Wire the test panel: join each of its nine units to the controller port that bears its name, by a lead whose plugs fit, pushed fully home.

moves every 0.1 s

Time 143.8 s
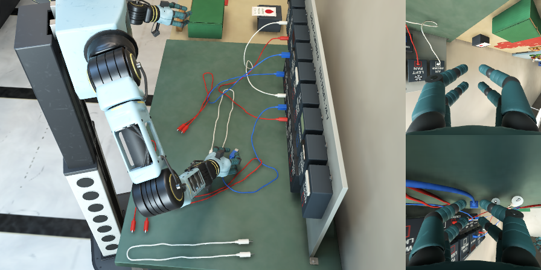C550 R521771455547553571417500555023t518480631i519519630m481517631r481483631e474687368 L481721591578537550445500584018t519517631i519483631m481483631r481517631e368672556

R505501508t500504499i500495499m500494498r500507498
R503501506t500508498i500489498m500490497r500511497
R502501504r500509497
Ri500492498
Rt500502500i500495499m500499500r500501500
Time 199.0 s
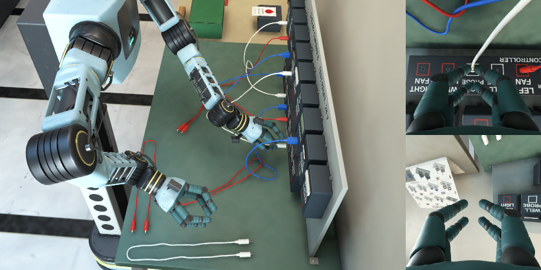C550 R500721373584538462541500591017t519483631i519517631m481517631r481483631e438636356 L559753458585553492509500600002t518508631i519489632m481493631r481506631e478700527

L508500500
L512500500
L514500499500500499500
L515500500
L516500501
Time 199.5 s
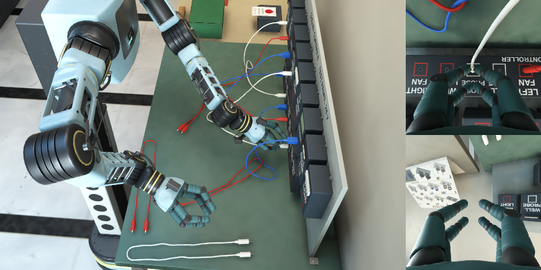C550 R499721373584538462541500591017t519483631i519517631m481517631r481483631e438636356 L562753458584553493509500600002t519507631i519489631m481493631r481506631e480698524

L515501501
hold
hold
hold
L506501501t499494498i500509497m500506497r500494497
L502501501i500510497m500508497r500492497
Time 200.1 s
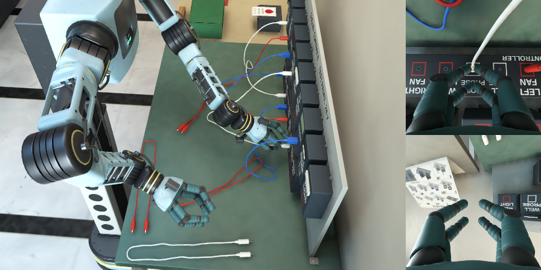C550 R499720373584538462541500591017t519483631i519517631m481517631r481483631e438636356 L563753458584553493509500600002t519508631i519490631m481494630r481506631e480697523

L499501501
L497501501
L497501502
hold
hold
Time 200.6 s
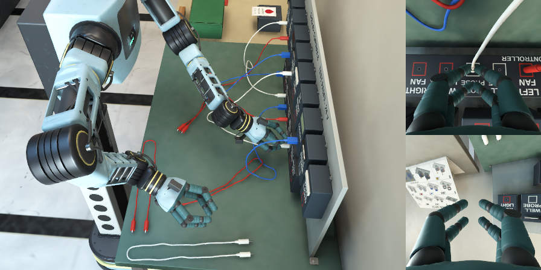C550 R501721373584538462541500591017t519483631i519517631m481517631r481483631e438636356 L562753458585553493509500600002t518508631i519490631m481494631r481506631e479699525

Lt500492497i500511496m500508496r500492496
hold
Ri500499500r500501500 Li500511495m500509496r500491496
Rt500503499i500494498m500495498r500505498 Lt500497498i500507497m500504498r500496498
Rt500502500i500497500m500497500r500503500 L498500501t500504499i500500498m500496499r500505499
Rt500503500i500496499m500496499r500504499 Lt500509499i500494499m500490500r500511500
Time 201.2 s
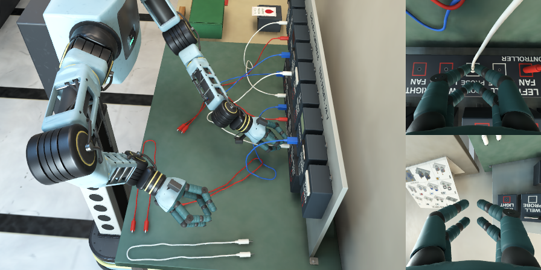C550 R500721373584538462541500591012t519485631i519514630m481514630r481486630e438636356 L562754458585552492509500600004t518510631i519489631m481492630r481508630e479699525

Rt500505498i500492497m500492497r500508497 L498500501t500509500i500493500m500490501
Rt500501500i500498500m500499500r500501500 Lm500492501r500508501
Rt500499501i500502501m500502501r500498501
Li500499500
L498499501
